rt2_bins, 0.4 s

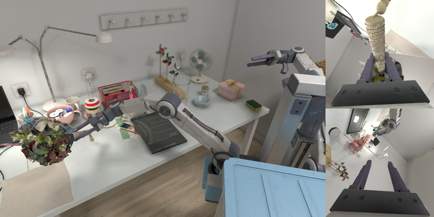R 716 90 402, -33 93 -13, -61 -11 79, 50. L 249 899 121, -60 71 -37, -46 -69 -57, 29. Camera -403 326 786, 82 17 -55, 22 -98 1

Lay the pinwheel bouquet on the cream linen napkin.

0 128 128 128 128 128 128 96 100 158 120 132 123 142 252
